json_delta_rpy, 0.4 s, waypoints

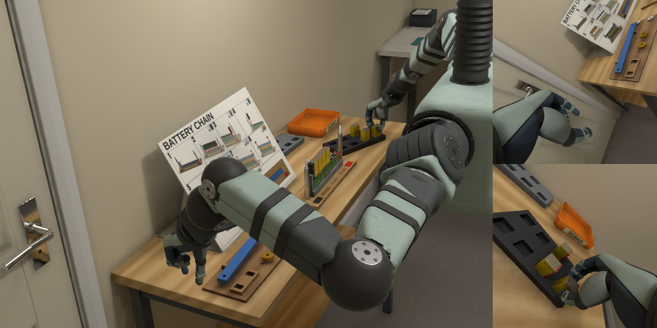R 440 -655 845, 0 -2 -100, 89 -45 1, 22, tips 13 22 105, 20 56 106, 5 57 106, -8 34 55. L 412 418 994, 0 0 -100, -94 35 1, 16, tips 13 -19 105, 13 -60 105, 5 -36 62, -9 -34 55. Base. Camera -142 1116 1623, 47 -77 -43, -87 -49 -7

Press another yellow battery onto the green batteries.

{"right": {"position": {"x": 0.2, "y": -0.3, "z": 0.7}, "grip": 0.00, "thumb": {"thumb_x": 0.6, "thumb_y": 8.6, "thumb_z": -1.4}, "index": {"index_x": -0.8, "index_y": -7.6, "index_z": -0.9}, "middle": {"middle_x": 0.0, "middle_y": -8.1, "middle_z": -0.9}, "ring": {"ring_x": 0.0, "ring_y": 0.0, "ring_z": 0.1}}, "left": {"position": {"x": 0.1, "y": -0.2, "z": 0.0}, "rotation": {"roll": -0.1, "pitch": 0.0, "yaw": 0.0}, "grip": 0.21, "thumb": {"thumb_x": -0.1, "thumb_y": -0.1, "thumb_z": 0.0}, "index": {"index_x": 0.2, "index_y": 0.5, "index_z": 0.1}, "middle": {"middle_x": -0.1, "middle_y": -0.1, "middle_z": 0.2}, "ring": {"ring_x": 0.0, "ring_y": 0.4, "ring_z": -0.7}}}
